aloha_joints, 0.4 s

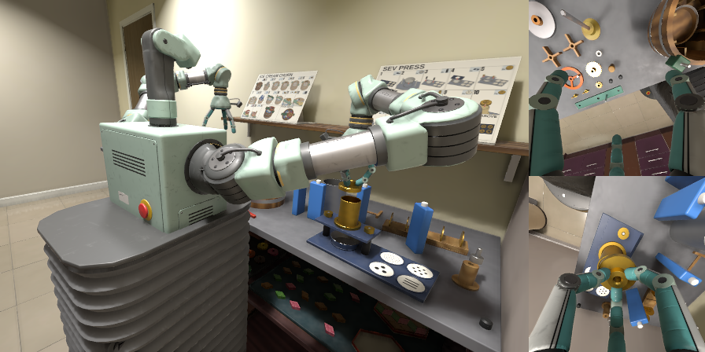R joints 133 66 -109 114 -110 125 -161, 384 -356 1013, 1 2 -100, 97 -26 1, 22, tips 0 -19 146, 17 11 146, -16 9 146. L joints 133 42 -114 80 -105 127 -100, 501 308 1095, 0 0 -100, 0 -100 0, 142, tips 0 82 147, 71 -41 147, -71 -41 147. Torso joints 248. Base. Camera -304 -548 1213, 77 57 -28, 60 -80 4
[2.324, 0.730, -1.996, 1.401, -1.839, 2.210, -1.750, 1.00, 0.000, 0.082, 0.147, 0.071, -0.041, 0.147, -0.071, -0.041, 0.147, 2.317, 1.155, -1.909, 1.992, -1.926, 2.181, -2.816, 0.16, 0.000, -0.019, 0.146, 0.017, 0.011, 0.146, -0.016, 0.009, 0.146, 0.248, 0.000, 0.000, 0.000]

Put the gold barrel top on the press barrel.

[2.324, 0.730, -1.997, 1.401, -1.839, 2.210, -1.751, 1.00, 0.000, 0.082, 0.147, 0.071, -0.041, 0.147, -0.071, -0.041, 0.147, 2.357, 1.199, -1.967, 1.953, -1.991, 2.237, -2.916, 0.05, 0.000, -0.002, 0.139, -0.003, -0.003, 0.134, 0.002, -0.002, 0.135, 0.248, 0.000, 0.000, 0.000]
